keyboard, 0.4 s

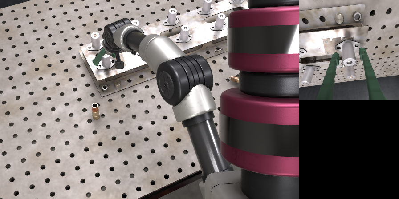R -116 1043 881, -24 89 38, -84 0 -54, 58. Camera 1138, 4 83 56, 100 -4 0

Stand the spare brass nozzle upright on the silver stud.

> d3 r16 s4
